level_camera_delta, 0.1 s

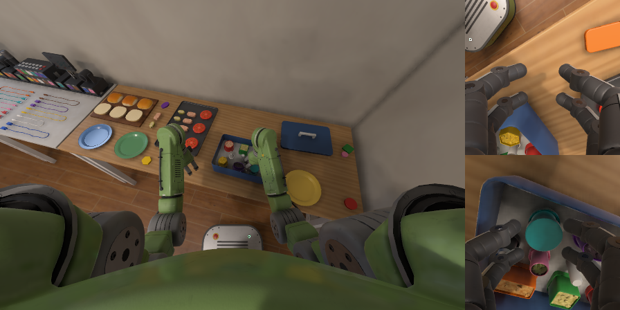R 118 728 343, 0 100 1, -100 0 -10, 45, tips 19 -30 146, 18 30 146, -18 31 146, -18 -31 146. L -217 697 330, 0 100 0, -69 0 73, 34, tips 19 25 147, 18 -25 146, -18 -25 147, -18 25 146. Base. Head 0 60. Camera 820, 0 87 49, 100 0 0

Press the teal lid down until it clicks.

R499498499500500500493t500504500i500497500m500497500r500505500 L500500500500500500501t500499500i500500500m500500500r500500500 B500500500
